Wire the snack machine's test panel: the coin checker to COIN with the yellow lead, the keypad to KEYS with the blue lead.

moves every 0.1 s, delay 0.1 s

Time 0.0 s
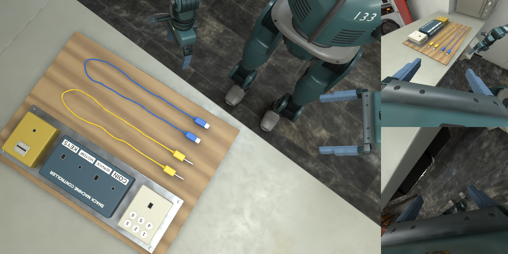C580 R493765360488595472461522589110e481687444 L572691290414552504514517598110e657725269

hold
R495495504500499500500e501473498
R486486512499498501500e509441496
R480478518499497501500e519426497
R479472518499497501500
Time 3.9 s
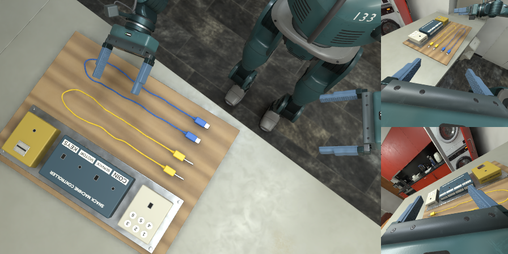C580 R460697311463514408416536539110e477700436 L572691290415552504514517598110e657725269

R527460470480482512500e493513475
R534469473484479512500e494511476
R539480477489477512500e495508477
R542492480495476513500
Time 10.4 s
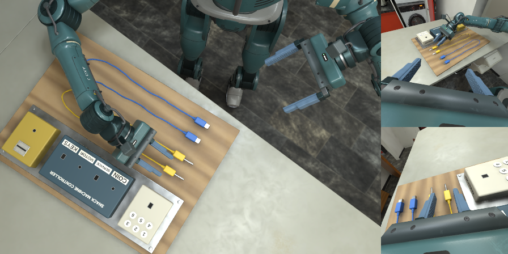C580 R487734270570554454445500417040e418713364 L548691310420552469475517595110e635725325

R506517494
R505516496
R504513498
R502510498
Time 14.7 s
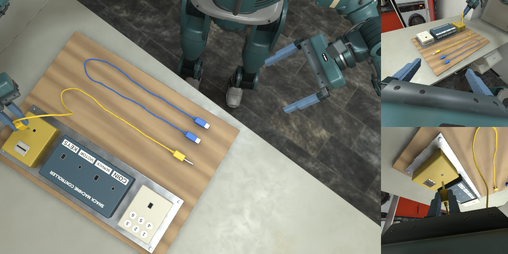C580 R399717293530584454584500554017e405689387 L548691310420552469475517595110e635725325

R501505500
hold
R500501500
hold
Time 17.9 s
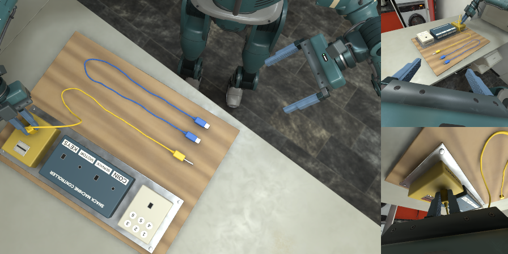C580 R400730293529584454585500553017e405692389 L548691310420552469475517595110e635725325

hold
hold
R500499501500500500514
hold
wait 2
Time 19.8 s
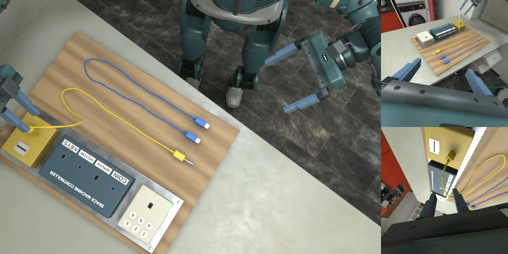C580 R412705293540577451508551586040e405689388 L548691310420552469475517595110e635725325

R560501489475459518500
R561501489474460518500e501505491
R560501489473461518500e503503488
R560501489471461518500
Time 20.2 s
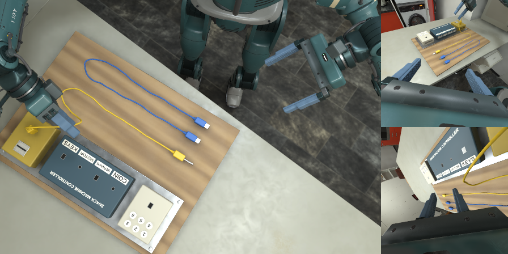C580 R438706288550571451447570548040e405691385 L548691310420552469475517595110e635725325

R560502490471462518500
R558504490471464517500
R554509491471466515500
R547520492473470514500
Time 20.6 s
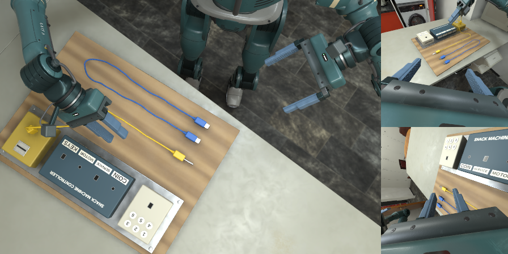C580 R463707284559565453421558482040e408694377 L548691310420552469475517595110e635725325

R539530494475474512500
R534538495477477511500
R530542496478479510500
R527540496480481509500
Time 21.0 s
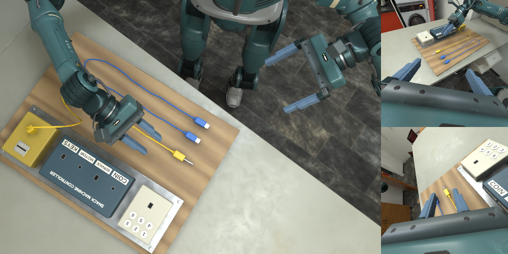C580 R481718281566560455430528434040e412702371 L548691310420552469475517595110e635725325

R523534496483484508500
R515523498488489505500
R508512499493494503500
R502504500
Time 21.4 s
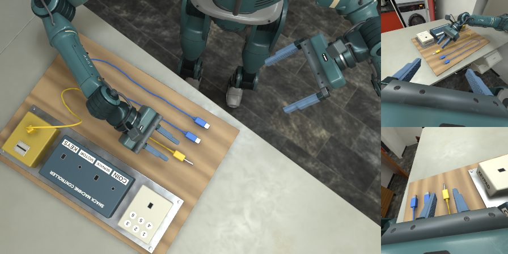C580 R491732280571556457446502416040e415711368 L548691310420552469475517595110e635725325

hold
hold
R500500500
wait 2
R505508497
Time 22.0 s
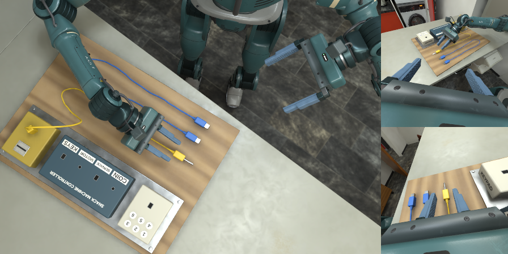C580 R491733280571556457448500415040e416712368 L548691310420552469475517595110e635725325

R510516494500501500500
R510519494e506505493
R507516496e504504496
R504512498e503504498
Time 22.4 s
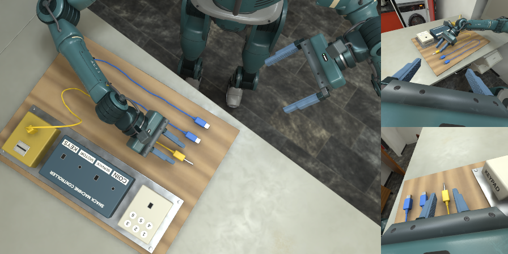C580 R494739278570556456447500415040e417714366 L548691310420552469475517595110e635725325

R502509499
R500504499
hold
R500501500
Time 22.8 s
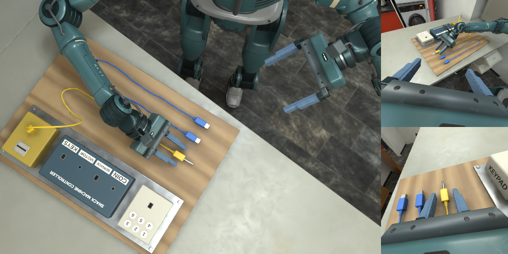C580 R496742277570556456447500415040e418715365 L548691310420552469475517595110e635725325

R500501500500500500460
hold
hold
hold
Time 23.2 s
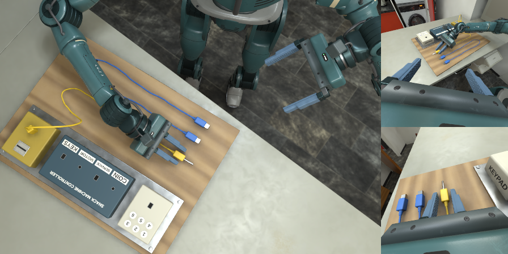C580 R496742277571556456447500415026e418715365 L548691311420552469475517595110e635725325

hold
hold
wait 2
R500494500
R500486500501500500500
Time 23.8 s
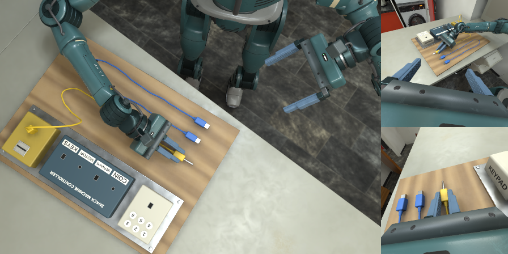C580 R496742277570556456447500415017e418715365 L548691310420552469475517595110e635725325

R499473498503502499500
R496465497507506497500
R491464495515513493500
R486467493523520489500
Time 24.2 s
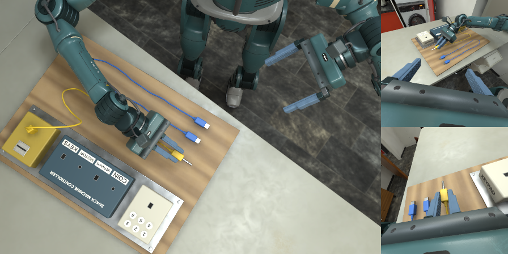C580 R494731276569557456442508419018e418710364 L548691310420552469475517595110e635725325

R482469490529526486500
R480470489533530484500
R480472489534533484500
R480473489533534484500
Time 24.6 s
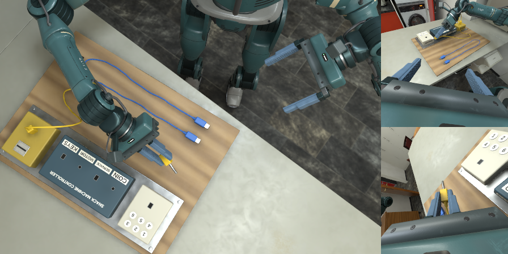C580 R487718272564563456423550459017e417701361 L548691310420552469475517595110e635725325

R479475489532535483500
R478480489531535483500e503478493
R478488489531536484500e505479493
R478494488530536484500
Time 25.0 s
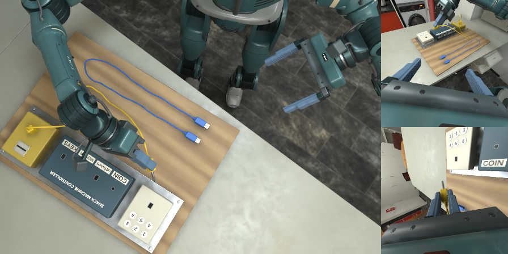C580 R477708268557569456435571527017e418692359 L548691310420552469475517595110e635725325

R478499488529537484500
R477501489528538484500
R477502489527539484500
R477501489527540484500
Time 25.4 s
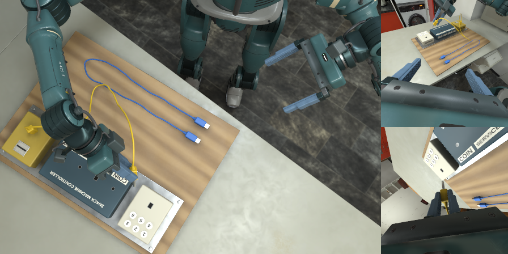C580 R468707263550575457481557580017e421686356 L548691310420552469475517595110e635725325

R478502489526540485500
R478502489525540486500
R479504490523538486500
R481506491520535487500
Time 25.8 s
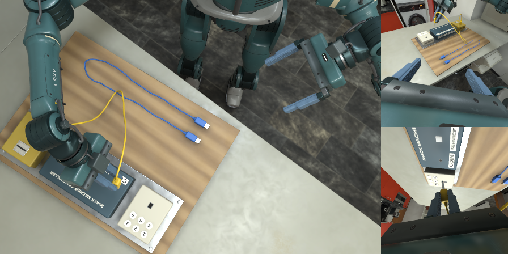C580 R458708258542581460542522588017e424683352 L548691310420552469474517595110e635725325

R486513493514526491500
R492518496508516495500
R496519499504508498500
R498516500
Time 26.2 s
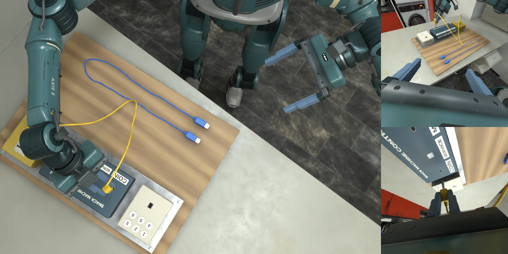C580 R453714255539584461570501571017e427682350 L548691310420552469475517595110e635725325

R500512500
R501508500
R500505500
hold
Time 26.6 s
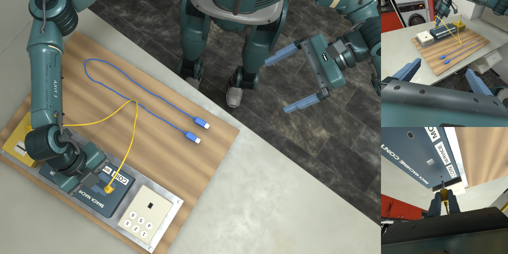C580 R453719255538584461571500570017e426685350 L548691310420552469475517595110e635725325

R500501500
hold
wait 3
R499504501
R498508501
